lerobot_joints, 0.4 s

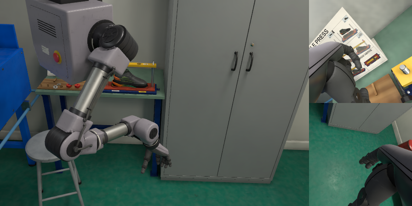R joints -50 6 130 0 -59 0, 142 -299 848, -28 -9 -96, 96 6 -29, 96, tips 15 -12 123, 26 105 124, 5 106 125, -16 106 122, -40 102 103. L joints 8 38 94 7 -84 48, 470 575 994, -12 6 -99, -65 -76 3, 25, tips 16 -18 108, 23 -74 110, 5 -44 74, -11 -40 66, -27 -38 59. Torso joints 565. Base. Camera -503 -903 1691, 63 59 -51, 70 -71 4
{"right_j1.pos": -50.4, "right_j2.pos": 6.2, "right_j3.pos": 130.3, "right_j4.pos": 0.2, "right_j5.pos": -59.5, "right_j6.pos": 0.1, "right_grip.pos": 100, "right_thumb_x.pos": 15.0, "right_thumb_y.pos": -12.1, "right_thumb_z.pos": 123.1, "right_index_x.pos": 25.9, "right_index_y.pos": 105.4, "right_index_z.pos": 124.4, "right_middle_x.pos": 5.0, "right_middle_y.pos": 106.3, "right_middle_z.pos": 125.3, "right_ring_x.pos": -16.1, "right_ring_y.pos": 106.2, "right_ring_z.pos": 121.7, "right_little_x.pos": -39.7, "right_little_y.pos": 102.0, "right_little_z.pos": 103.2, "left_j1.pos": 8.3, "left_j2.pos": 37.9, "left_j3.pos": 93.9, "left_j4.pos": 7.2, "left_j5.pos": -83.5, "left_j6.pos": 47.8, "left_grip.pos": 26, "left_thumb_x.pos": 15.7, "left_thumb_y.pos": -18.4, "left_thumb_z.pos": 108.3, "left_index_x.pos": 23.4, "left_index_y.pos": -73.9, "left_index_z.pos": 109.7, "left_middle_x.pos": 5.0, "left_middle_y.pos": -43.5, "left_middle_z.pos": 74.3, "left_ring_x.pos": -11.3, "left_ring_y.pos": -40.1, "left_ring_z.pos": 66.1, "left_little_x.pos": -27.1, "left_little_y.pos": -37.7, "left_little_z.pos": 59.5, "t1.pos": 564.7, "forward.pos": 0.0, "left.pos": 0.0, "turn_left.pos": 0.0}

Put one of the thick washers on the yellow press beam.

{"right_j1.pos": -50.4, "right_j2.pos": 6.1, "right_j3.pos": 130.2, "right_j4.pos": 0.0, "right_j5.pos": -59.5, "right_j6.pos": 0.0, "right_grip.pos": 100, "right_thumb_x.pos": 15.0, "right_thumb_y.pos": -12.0, "right_thumb_z.pos": 123.1, "right_index_x.pos": 25.9, "right_index_y.pos": 105.4, "right_index_z.pos": 124.4, "right_middle_x.pos": 5.0, "right_middle_y.pos": 106.3, "right_middle_z.pos": 125.3, "right_ring_x.pos": -16.1, "right_ring_y.pos": 106.2, "right_ring_z.pos": 121.8, "right_little_x.pos": -39.7, "right_little_y.pos": 102.0, "right_little_z.pos": 103.2, "left_j1.pos": -4.3, "left_j2.pos": 49.3, "left_j3.pos": 87.8, "left_j4.pos": 17.4, "left_j5.pos": -67.9, "left_j6.pos": 56.5, "left_grip.pos": 22, "left_thumb_x.pos": 15.0, "left_thumb_y.pos": -20.6, "left_thumb_z.pos": 108.4, "left_index_x.pos": 23.3, "left_index_y.pos": -71.1, "left_index_z.pos": 108.9, "left_middle_x.pos": 5.0, "left_middle_y.pos": -43.3, "left_middle_z.pos": 74.7, "left_ring_x.pos": -11.4, "left_ring_y.pos": -40.2, "left_ring_z.pos": 65.6, "left_little_x.pos": -27.2, "left_little_y.pos": -38.0, "left_little_z.pos": 59.1, "t1.pos": 564.7, "forward.pos": 0.0, "left.pos": -0.1, "turn_left.pos": 0.0}
